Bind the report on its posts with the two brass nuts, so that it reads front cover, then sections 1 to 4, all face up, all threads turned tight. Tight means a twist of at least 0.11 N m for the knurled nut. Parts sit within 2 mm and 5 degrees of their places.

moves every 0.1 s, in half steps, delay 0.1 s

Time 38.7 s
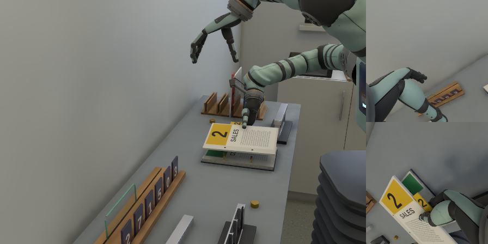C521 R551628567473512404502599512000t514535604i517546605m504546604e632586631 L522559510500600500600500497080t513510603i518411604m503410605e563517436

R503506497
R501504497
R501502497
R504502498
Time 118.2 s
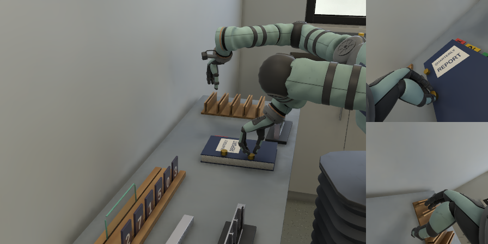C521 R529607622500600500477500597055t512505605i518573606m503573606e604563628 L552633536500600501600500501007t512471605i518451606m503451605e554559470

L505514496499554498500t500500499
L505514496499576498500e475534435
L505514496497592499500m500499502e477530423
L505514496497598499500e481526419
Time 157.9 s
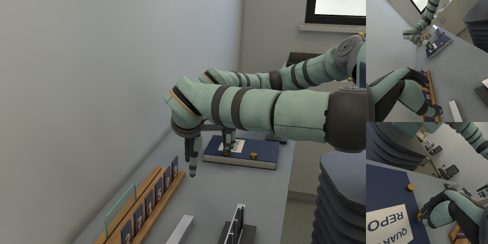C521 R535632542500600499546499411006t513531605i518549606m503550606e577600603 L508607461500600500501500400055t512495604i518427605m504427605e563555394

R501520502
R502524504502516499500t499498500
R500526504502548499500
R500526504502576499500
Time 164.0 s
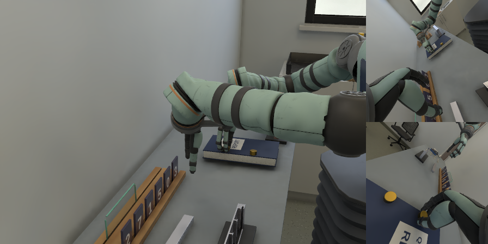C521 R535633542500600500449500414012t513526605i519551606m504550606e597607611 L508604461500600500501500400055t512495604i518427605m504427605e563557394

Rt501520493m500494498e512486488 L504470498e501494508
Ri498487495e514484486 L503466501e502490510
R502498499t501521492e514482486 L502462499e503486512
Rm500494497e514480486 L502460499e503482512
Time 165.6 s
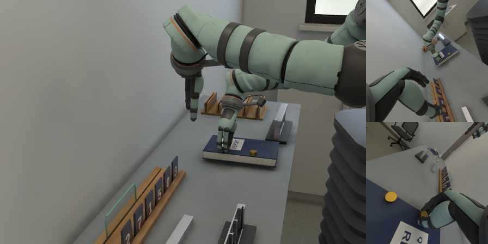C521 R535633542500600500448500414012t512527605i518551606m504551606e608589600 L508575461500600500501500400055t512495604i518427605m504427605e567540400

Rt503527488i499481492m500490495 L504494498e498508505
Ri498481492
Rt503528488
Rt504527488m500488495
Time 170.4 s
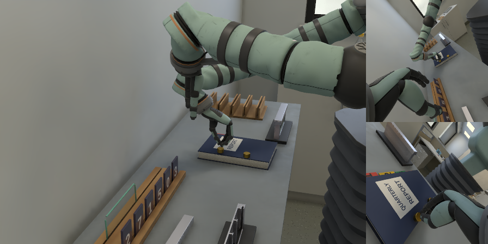C521 R531630545500600499598499480000t513534603i518546605m504547604e572570573 L508575461500600500501500400055t512495604i518427605m504427605e567541401

Rt500497501
R502498499
R503512501
R505524502501504502500
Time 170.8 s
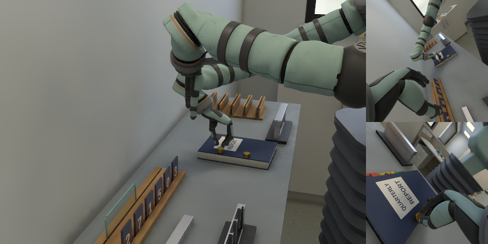C521 R530631545500600499598500480007t512529605i518549605m503549605e572570572 L508575461500600500501500400055t512495604i518427605m504427605e567541401

R505518502501526502500
R504516500500554500500
R503518501500580500500m500503501
R501516502500600500500
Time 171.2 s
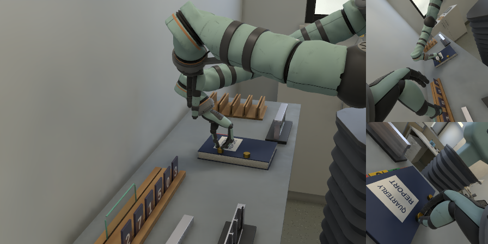C521 R531632545500600500588500453005t513529605i518547604m503546604e576573578 L508574461500600500501500400055t512495604i518427605m504427605e567541401

R501516502500608500500i500503502m500505502
R501516502500608500500i500504502
R502516504500608500500t500501499
R502518504500608500500i500505502m500504502e585546547
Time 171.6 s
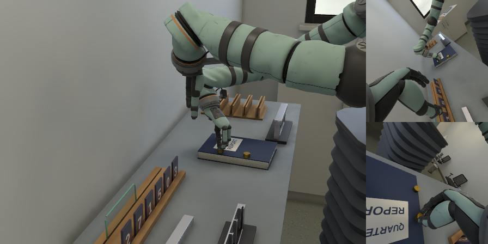C521 R531632545500600500526500404006t513529605i518547604m504548604e590581594 L508574461500600500501500400055t512495604i518427605m504427605e566541401

R501518502500608500500m500504502e584544534
R502516504500608500500i501506503m500502501e577538524
R503516503500608500500i501508503m500499500e570540508
R503516503500608500500t500502500i501509503m500498499e564548482
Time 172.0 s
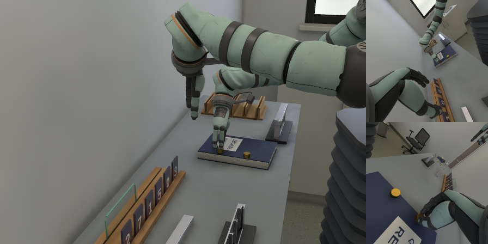C521 R530632544500600500447500415007t513529604i517545605m503551606e606589599 L508575461500600500501500400055t512495604i518427605m504427605e566541401

R505516502500608500500i501510503e558560452
R504516500500608500500i501511503e550568423
R503516501500608500500t500502500e540566394
R503514501501602497500i501512503e527554383
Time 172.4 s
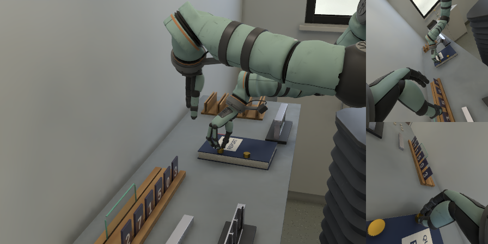C521 R530632545499600499402499481006t513529604i517546605m503550605e617602584 L508575461500600500501500400055t512495604i518427605m504427605e566541401

R504502500501564497500
R504492498i501512503
R501488502500504500500i500501500
Rt500499500i500494498m500499500
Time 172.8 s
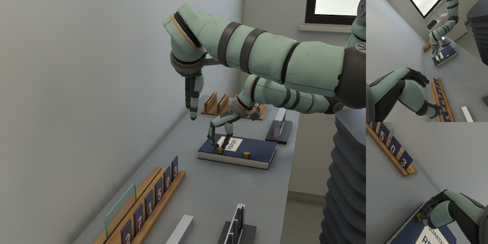C521 R530632545500600500402500520010t512531604i518557608m503550605e618606573 L507575461500600500501500400055t512495604i518427605m504427605e566541401

Ri499493498
hold
Rt500499500i500498499
hold
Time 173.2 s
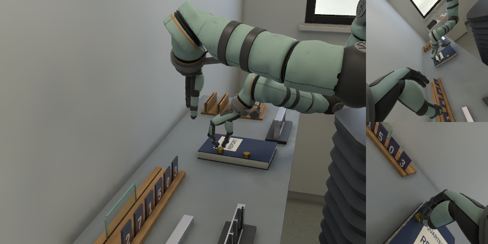C521 R531631545500600499402500520007t512530604i518550606m503549605e618606573 L508574461500600500501500400055t512495604i518427605m504427605e567541401

R500498500i500499500
R500498500
hold
hold
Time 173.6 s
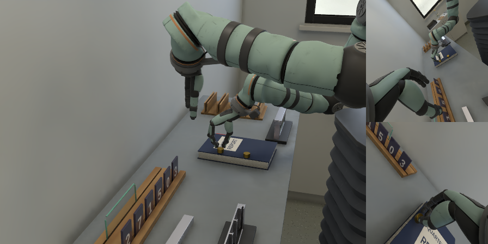C521 R530631545500600500402500520007t512530604i518549606m503549605e618606573 L507575461500600500501500400055t512495604i518427605m504427605e567541401

R504498500500456500500
R504498500500412500500
R503498503500398500500
R502498504500398500500
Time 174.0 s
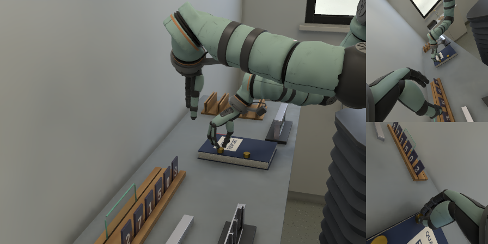C521 R531632544500600501405500468007t512530604i518549605m503549605e615598590 L508575461500600500501500400055t512495604i518427605m504427605e567541401

R502496504497398499500
R501496502497398499500e445444540
R501494502497398499500
R503494501499396498500e433466489
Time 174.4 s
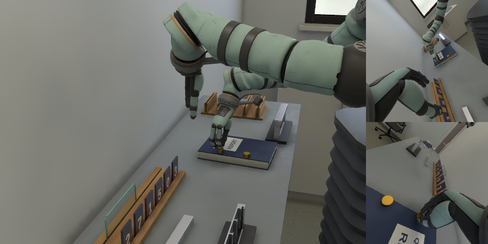C521 R531632545500600500455500411007t512530604i518549605m503549605e604586600 L508575461500600500501500400055t512495604i518427605m504427605e567541401

R502496499499396498500
R500496500497398499500
R501494502498398501500
R503494501500396500500
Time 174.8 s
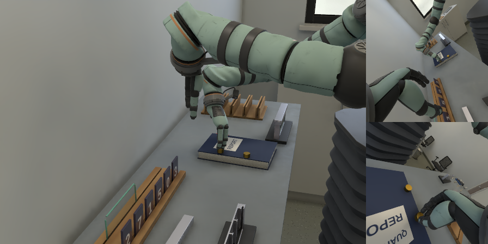C521 R531632545500600500531500405007t512530604i518549605m503549605e588580592 L507575461500600500501500400055t512495604i518427605m504427605e567541401

R502496499502396499500
R502496499500398500500
R502496499500398500500
R500500500502404499500
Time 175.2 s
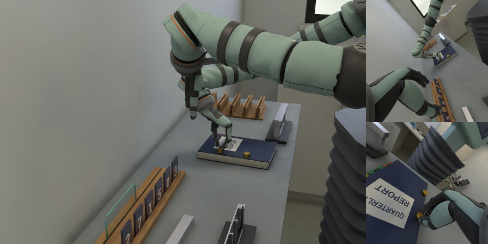C521 R531632545500600499589500455007t512530604i518549605m503549605e575572578 L507575461500600500501500400055t512495604i518427605m504427605e567541401

R501508502503440501500
R503512501503484501500
R503516503502522499500
R502518504500554500500
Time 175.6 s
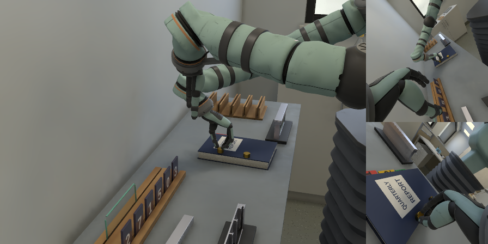C521 R531632545500600500596500472005t512530604i518547605m503548605e572571572 L508574461500600500501500400055t512495604i518427605m504427605e567541401

R502518504500582500500i500502501
R501518502500600500500m500502501
R501518502501606502500i500504501m500503501
R502518504501608502500
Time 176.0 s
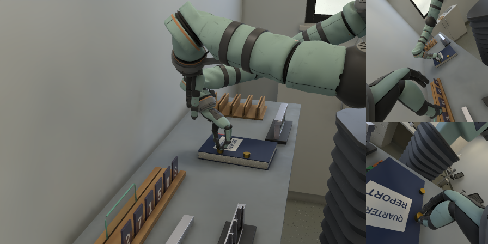C521 R531632544500600500555500416005t512529604i518546604m503549605e582577586 L508575461500600500501500400055t512495604i518427605m504427605e566541401

R502518504500608500500i500506502m500501500e582546557
R502518504500608500500e586544546
R502516504500608500500t501501500i501507503m500499500e583538539
R503516503500610500500i501508503e578538526
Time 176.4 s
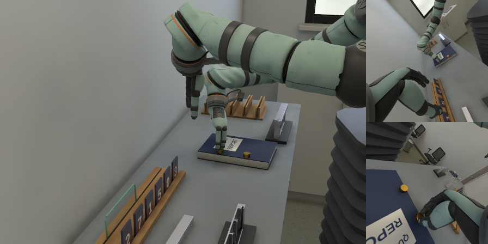C521 R530633544500600500476500403006t512529604i517546604m504550605e599585598 L508575461500600500501500400055t512495604i518427605m504427605e566541401

R505518502500608500500i501509503e573542509
R505518502500608500500e567550483
R506518500500608500500i501510504e561562453
R506516500500608500500t502501501i501511504e554568421
